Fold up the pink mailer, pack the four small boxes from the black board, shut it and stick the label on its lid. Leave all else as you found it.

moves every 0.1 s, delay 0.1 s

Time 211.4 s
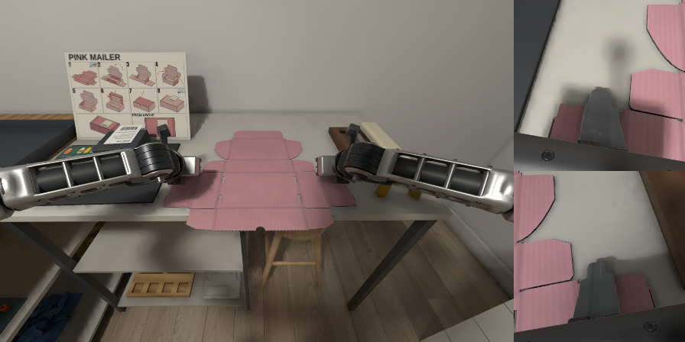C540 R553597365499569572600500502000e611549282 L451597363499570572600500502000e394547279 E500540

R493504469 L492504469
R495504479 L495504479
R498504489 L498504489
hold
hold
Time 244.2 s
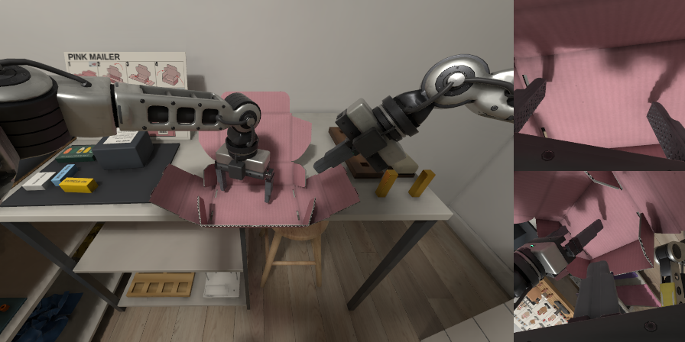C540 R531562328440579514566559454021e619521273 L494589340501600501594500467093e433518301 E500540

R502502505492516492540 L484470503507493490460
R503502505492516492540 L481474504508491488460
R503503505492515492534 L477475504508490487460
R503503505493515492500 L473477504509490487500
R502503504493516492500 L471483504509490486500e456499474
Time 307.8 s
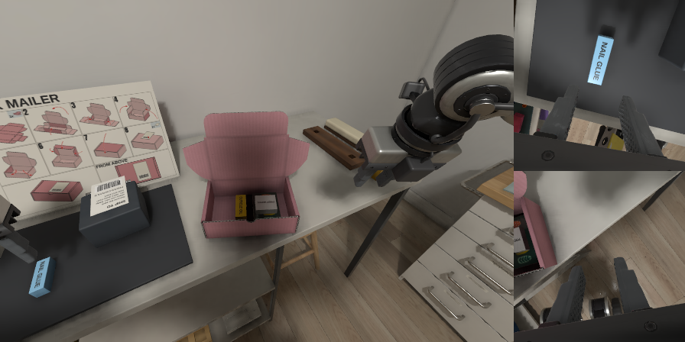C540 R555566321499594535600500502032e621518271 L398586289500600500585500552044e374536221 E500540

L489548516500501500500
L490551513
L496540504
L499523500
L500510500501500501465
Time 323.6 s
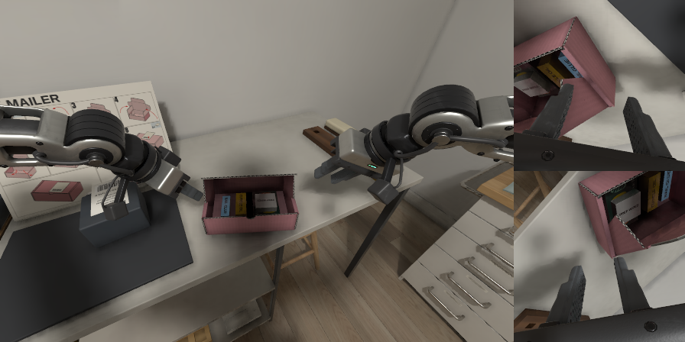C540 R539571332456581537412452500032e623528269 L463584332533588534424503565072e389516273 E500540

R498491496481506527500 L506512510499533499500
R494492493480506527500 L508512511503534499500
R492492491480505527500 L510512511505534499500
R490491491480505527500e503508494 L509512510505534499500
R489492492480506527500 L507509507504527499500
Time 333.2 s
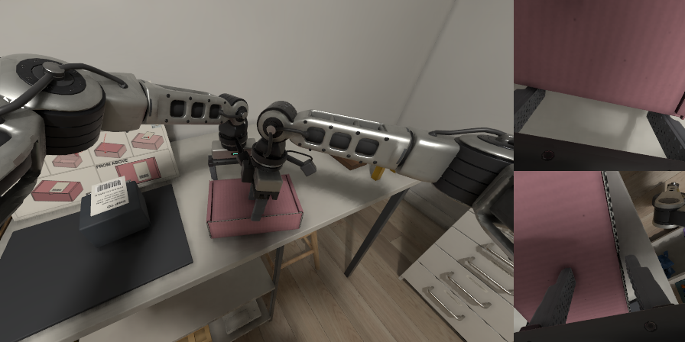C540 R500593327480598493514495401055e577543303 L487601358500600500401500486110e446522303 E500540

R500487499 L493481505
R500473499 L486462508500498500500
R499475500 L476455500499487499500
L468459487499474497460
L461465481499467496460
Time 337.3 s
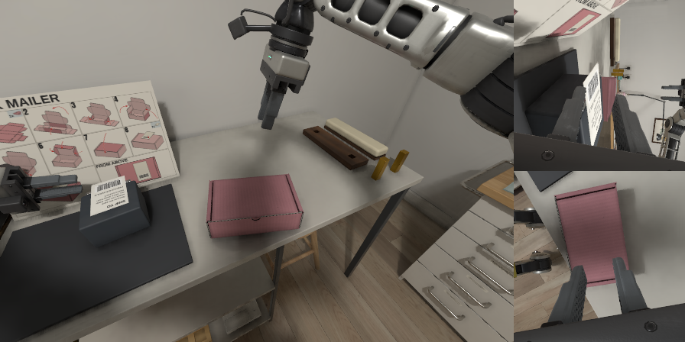C540 R506547344474597495482500598030e572516303 L395587339587520546528405488030e380541259 E500540

L513508507499499494500
L514503509501499495500
L512500508502500496500
L509498506502500497500
L505496503502500498500
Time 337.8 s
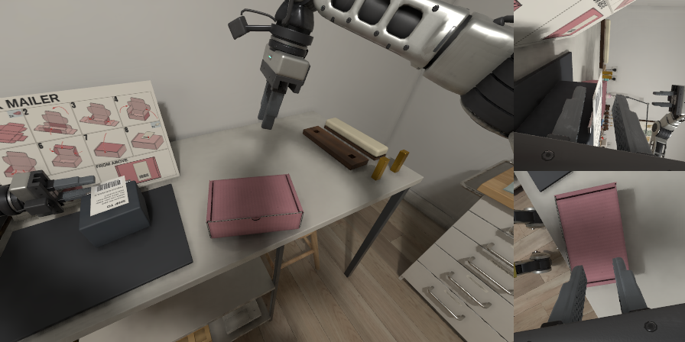C540 R506547344474597495482500598030e572516303 L401588343588511547519403488030e382544263 E500540

L502496501501500499470
L500498500
hold
hold
L500499499501500500500
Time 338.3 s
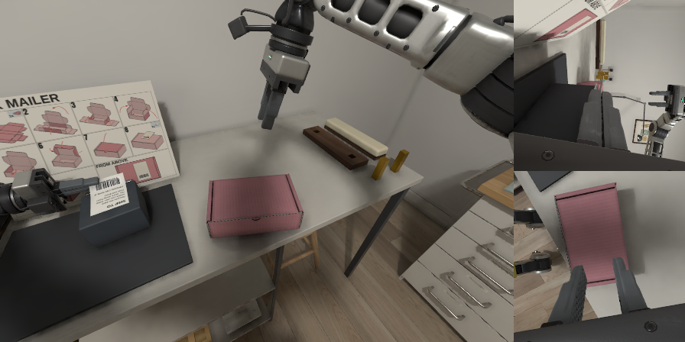C540 R506547344474597495482500598030e572516303 L402587343588510547518403487000e382544263 E500540

L500495498505501503500e498494499
L502489497510501507500
L504483493518502511500
L506479489525502515500
L508474485528503517500
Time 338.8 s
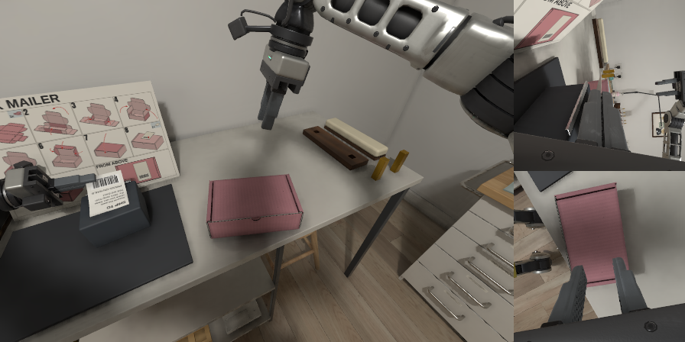C540 R505547344474597495482500598030e572516303 L403581340587512547532413463000e378539256 E500540

L510470483527503517500
L511467483525503515500
L513465483523503514500
L527466486520503514500
L543469491517503513500
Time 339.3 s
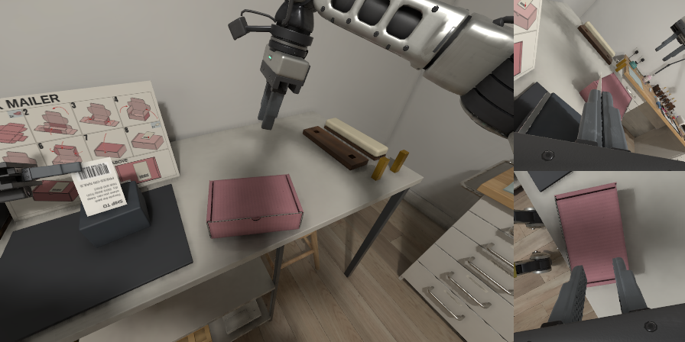C540 R506547344474597495482500598030e573516303 L412564332586516549550450429000e373533237 E500540

L553478497516507513500
L556488502515512512500
L559494506512514510500
L561497508509513508500
Re500500500 L562499509507512507500e509493541
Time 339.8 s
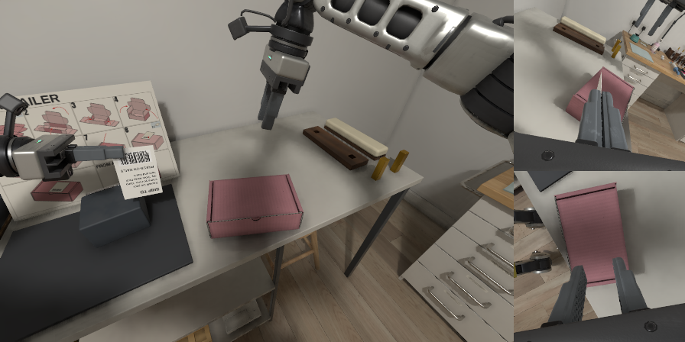C540 R505547344474597495482500598030e572516303 L442557334590523537542480411000e374532245 E500540

L562499509507512506500
L561499509508513507500
L561501509508513507500
L561502510506509505500
L561503510503505503500
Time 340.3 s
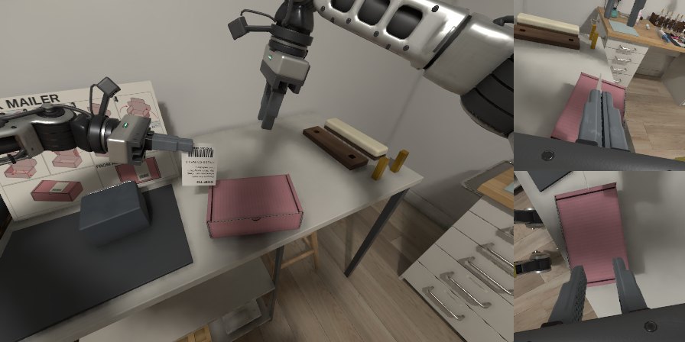C540 R505547344475597495482500598030e572516303 L475557339593530520522497403000e384529269 E500540

L560504509502504503500
L556504508502504502500
L535503506
L512502503
L499500501500499500500
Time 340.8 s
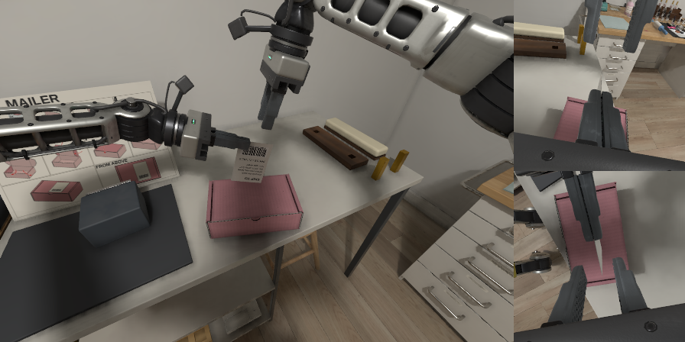C540 R505547344474597495482500598030e572516303 L498558343593532516517500401000e396528284 E500540

hold
R500503500
R497517499
R494531497
R493533498
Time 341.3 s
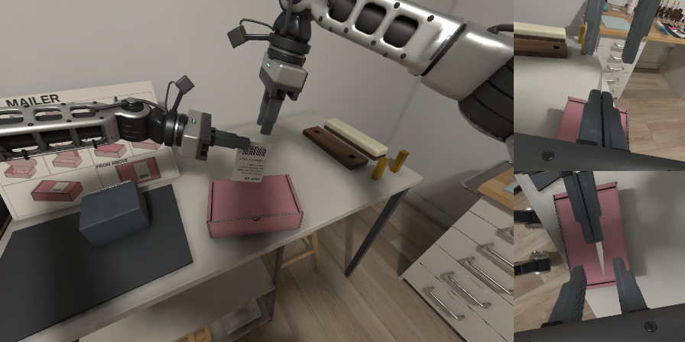C540 R504554344475597495482500598030e573520304 L498558343593533516517500401000e396528284 E500540

R494524498
R496514499
R498506500500501500470
R499502500
R500501500500500500500
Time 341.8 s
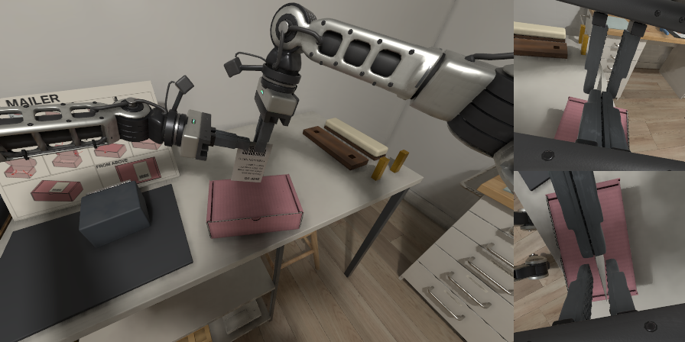C540 R502561343474597496483500599000e573523304 L497558343593533516517500401000e396528283 E500540

hold
L500500500500500500522
hold
hold
R501500500 L499499501
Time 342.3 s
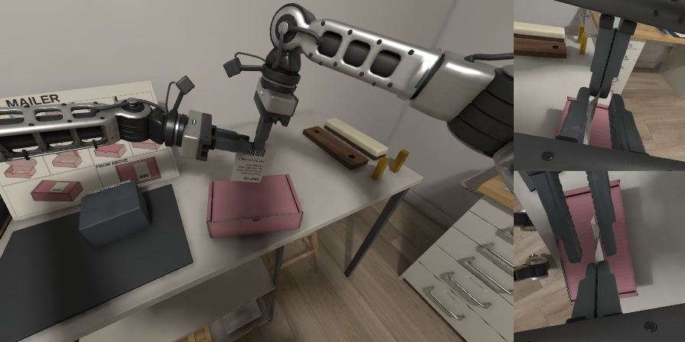C540 R502561343474597496483500599000e573523304 L498559342593533516517500401022e396528284 E500540

L497499501
L490496499
L480493497
L469489494
R500500499500497500500 L460488493500501502497
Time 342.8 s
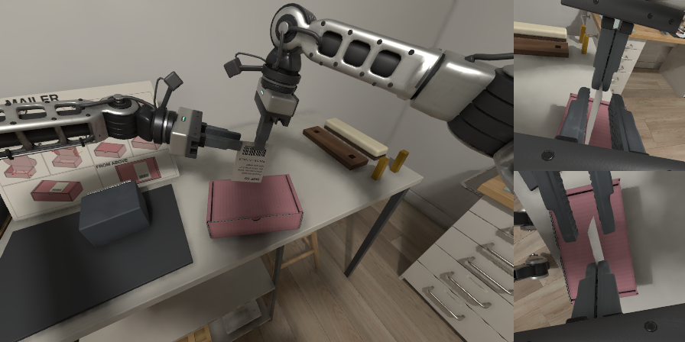C540 R502561343474597495483500599000e573523304 L489556341593533516517500402022e392527279 E500540

R501501497498485498500 L452495493500503514500
R501502496496472496500 L448506495499506526500e495467486
R502503495496466495500 L457517502498507532500
R503503495496465495500 L470528509498508534500
R504503496497464494500 L479539515498508535500
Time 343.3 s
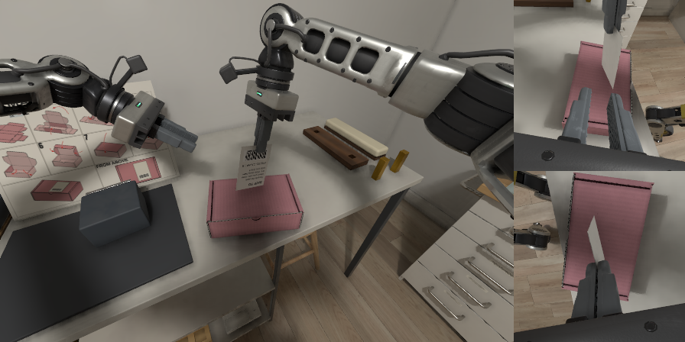C540 R503562341487597480440508580000e564523305 L467560341572569507507503400019e391513275 E500540

R503503497498464494500e474491500 L482546519499508536500
R503502497499464494500e476486499 L482549522499508535500
R504502498500465493500e480485497 L483546521499507532500e542501532
R504502499501465493500e483485496 L489530513500504521500e526507520
R503502500501464494500e487485495 L496511505
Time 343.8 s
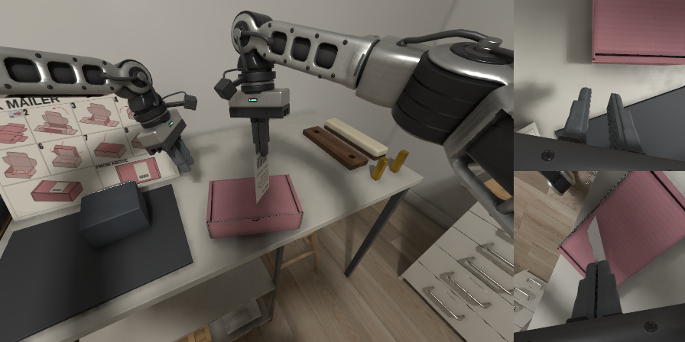C540 R505564340513597479405519526000e552517304 L458582350526597498493500400019e410510290 E500540

R503502500502464494500
R503502500503465494500e496488497
R502503501504465495500
R501502501504464495500
R501502502505464496500
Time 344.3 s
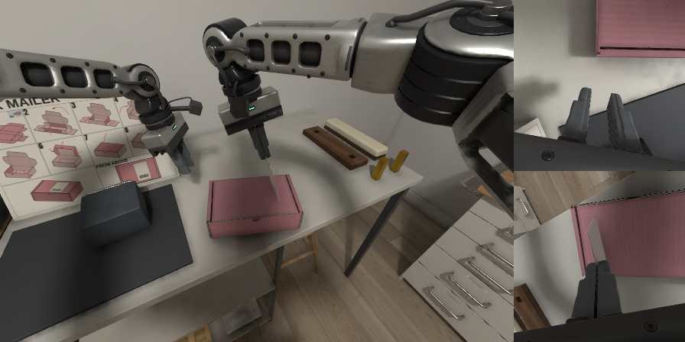C540 R507565340531595500411529464000e551511303 L458583350524597499493501400019e410510290 E500540

R500502503505465496500
R500502502506465497500e515488497
R499502502506465498500
R498501502506465499500
R497502502506465500500e526500499
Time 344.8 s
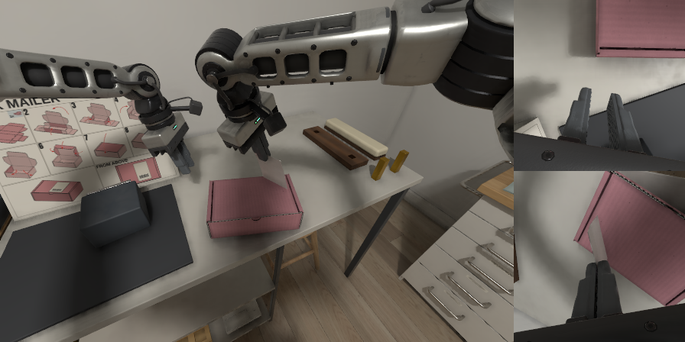C540 R506566342526592530452540421000e559506302 L458583350524597499493501400019e410510291 E500540

R496502501506465501500
R496502501506465501500
R496501500506465502500
R495502499506467503500
R497501499504479502500
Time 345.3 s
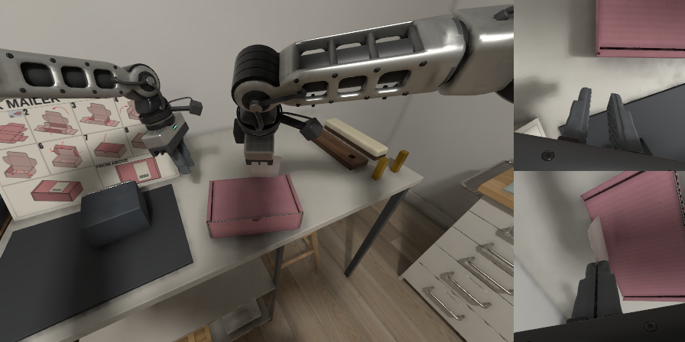C540 R504567342497587549507549413000e575508300 L458583350524597499493501400019e410510290 E500540

hold
hold
hold
R497508502
R495514504
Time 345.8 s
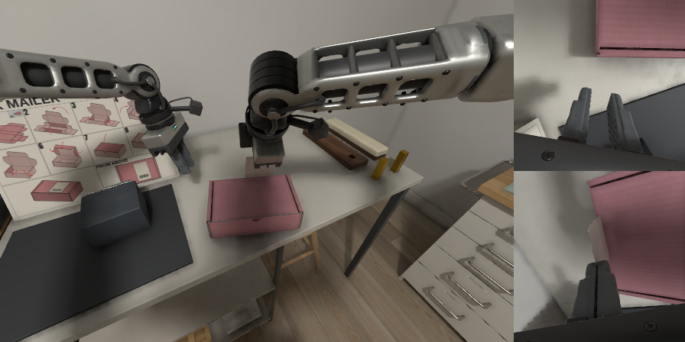C540 R503568342493586550512550414000e577509300 L458583350524597499493501400019e410510291 E500540

R496513503500500500500
R498508498502500500500
R500510491505500501500
R502513485508500501500 L504500500
R503516482510500502500 L524502500
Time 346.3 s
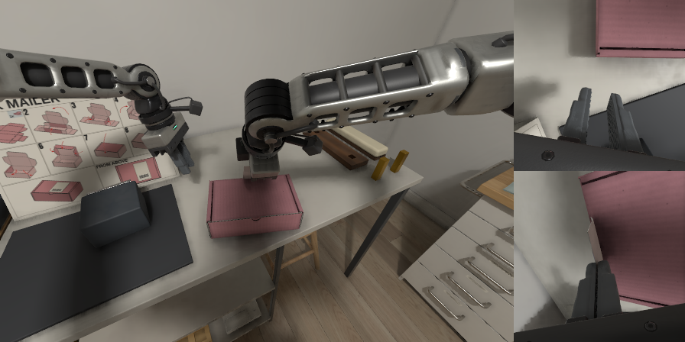C540 R503574339493583556512556418000e576511301 L458583350524597499493501400019e410510291 E500540

R502518482511500502500 L546503500
R503522483511500501500 L558504499
R502525485509500501500 L558504499
R501526489506500501500 L557504498
R501524493504500500500 L556506497500500500500
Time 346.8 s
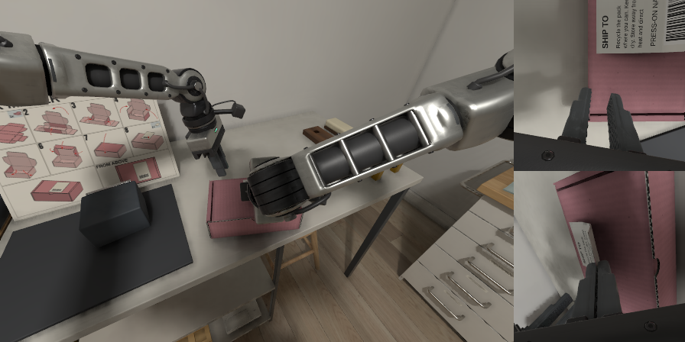C540 R504586331490572569510570429000e575519303 L486585350524597499493500400019e428511298 E500540

R501515497 L551516492
L543524489
R500501500 L525522492
L508515498
R500499502 L499507500
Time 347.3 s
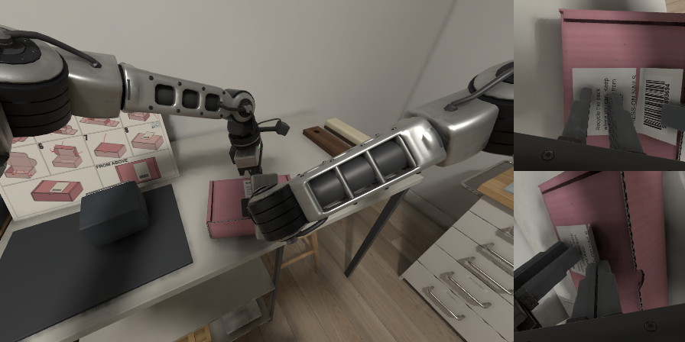C540 R504590330491570571510571430000e573521304 L504593347524597499493500400019e441515302 E500540

R500497503499500500514 L499505500
R500497504
R500497503
R500498502501500501500
L499505499
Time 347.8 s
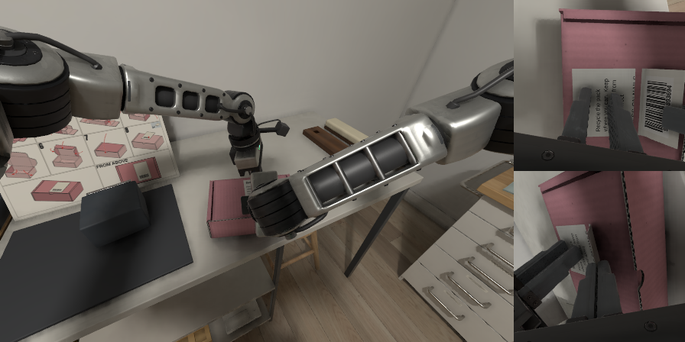C540 R504589331491571569510570429000e574521304 L504593347524597499493501400019e441515302 E500540

hold
hold
hold
R500500499
R501501491499500500500
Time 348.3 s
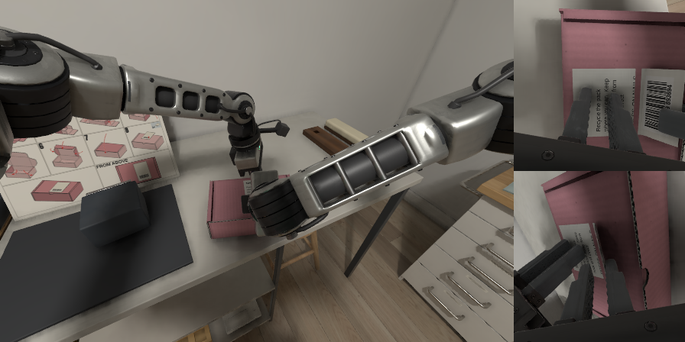C540 R504589331490571570510571430014e574521304 L504593347524597499493501400019e441515302 E500540

R503501481498500500500
R504500471495500499500
R508496467493500499526e503492498 L499504500
R525485472490500499500 L499501500
R545475480487500498500 L499498499
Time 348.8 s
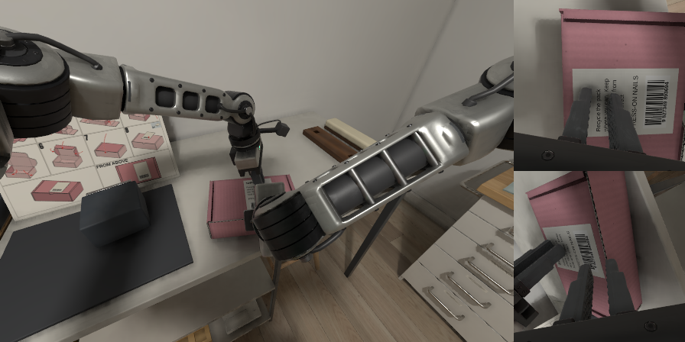C540 R510586317491577563511563423041e579517302 L505593347524597499493501400019e441515302 E500540

R555469493485500497500 L499493497
R557469505484500498500 L500488493
R558473514485500499500 L501489485
R559478520487500499500 L503494477
R559483524488500498500 L503500474
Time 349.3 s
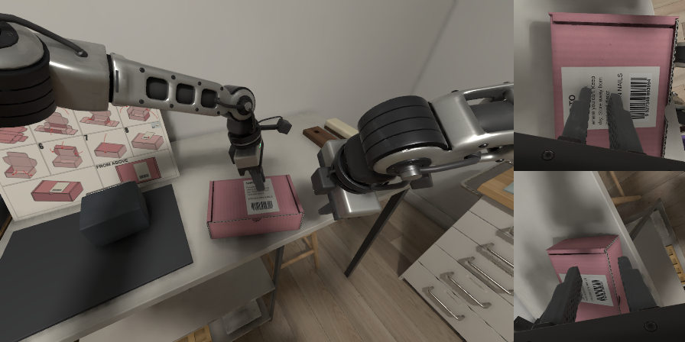C540 R539572320494591540513541410040e612512280 L505589341524597499493501400019e438510300 E500540

R555487524489500498500e523505472 L503505475
R535493516 L502508483
R513497506498500499500 L501509491
L500510497
L500510499
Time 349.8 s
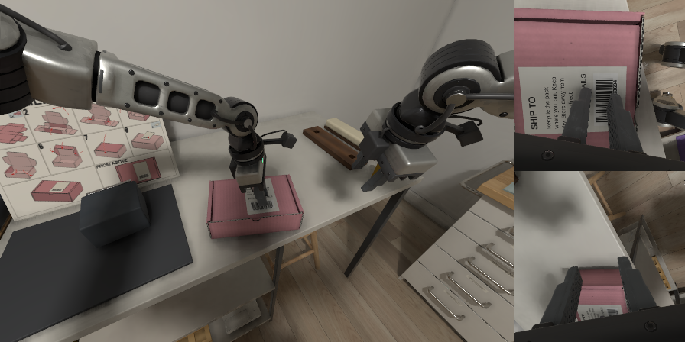C540 R555568327495595530514531406040e619513272 L506593333524597499493501400019e437509300 E500540

L500506500
hold
hold
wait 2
L492481498
L481461495499500500521
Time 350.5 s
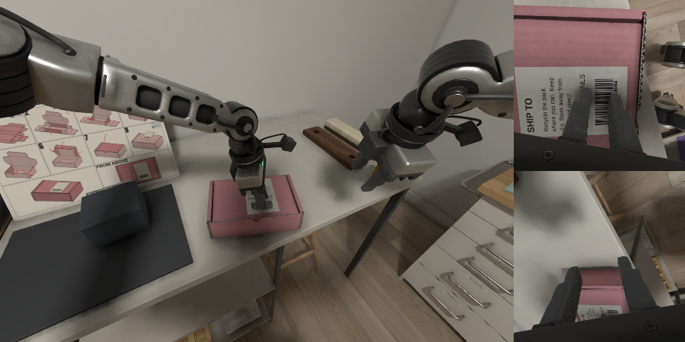C540 R555568327496595530514531406040e618513272 L505591332524597499493500400019e436507299 E500540

L464459492
L450473488e455480477
L443482487
L442484487
L441485487
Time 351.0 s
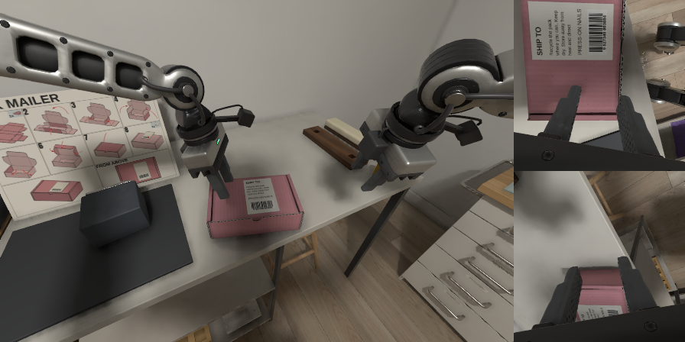C540 R555568327496595531514531406040e618513272 L480576327525597499493500400040e412498286 E500540

L445486487e452508469
L465491492e469511481
hold
L499501500
hold
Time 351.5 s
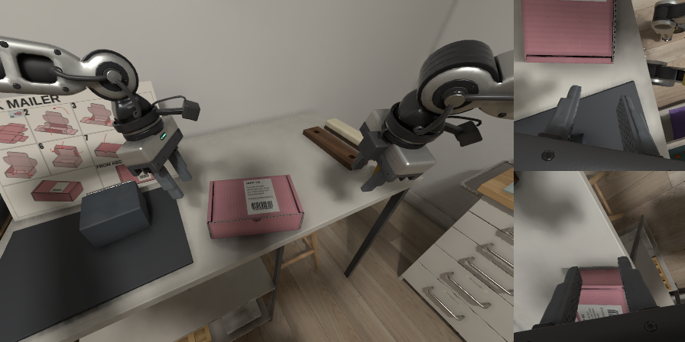C540 R555568327496595531514531406040e618513272 L465572323524597498493500400040e399501277 E500540

hold
L500500500
hold
hold
hold
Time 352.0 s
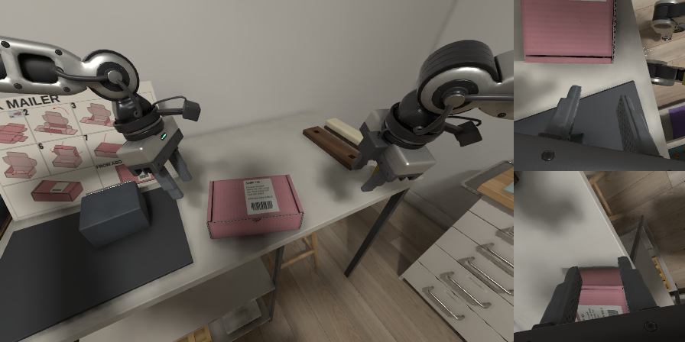C540 R555568327496595531514531406040e618513272 L465572323524597498493500400040e399501277 E500540

hold
hold
hold
hold
hold
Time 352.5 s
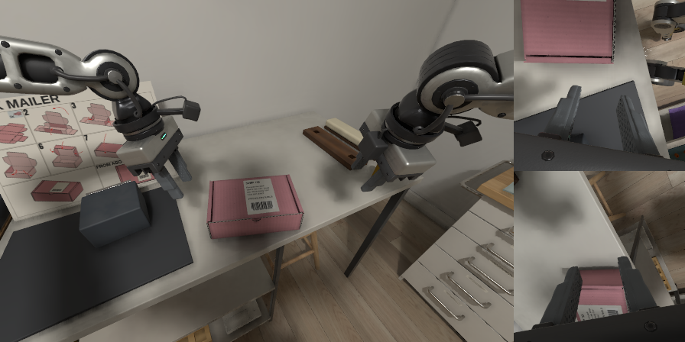C540 R555568327496595531514531406040e618513272 L465572323524597498493500400040e399501277 E500540

done
